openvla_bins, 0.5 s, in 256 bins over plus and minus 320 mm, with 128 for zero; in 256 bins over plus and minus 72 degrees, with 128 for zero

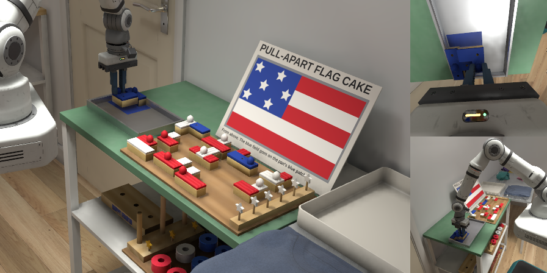R -269 -147 1920, -5 90 44, -77 24 -58, 17. Base. Camera 803, 5 -89 -45

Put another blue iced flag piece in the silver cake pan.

128 132 130 129 128 128 0 128 128 128
